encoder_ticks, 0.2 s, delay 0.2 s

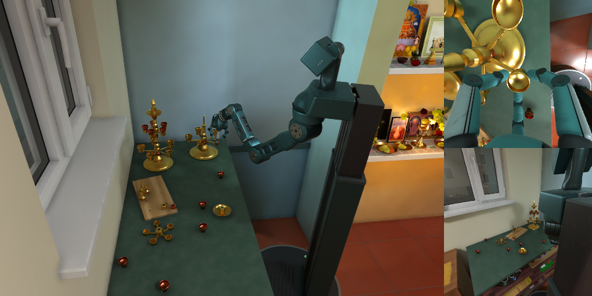R joints 41 38 95 14 -85 163, 520 -345 127, 14 -11 -98, -93 33 -17, 37, tips 0 -27 152, 23 13 152, -24 14 152. Torso joints 561. Base. Camera 183 1200 1019, 17 -84 -51, -98 -21 3
2515,2480,3134,2209,1080,3901,37,0,-27,152,23,13,152,-24,14,152,561,0,0,2048

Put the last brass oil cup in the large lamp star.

2515,2478,3133,2209,1083,3900,48,0,-34,152,30,17,152,-29,17,152,561,0,0,2048
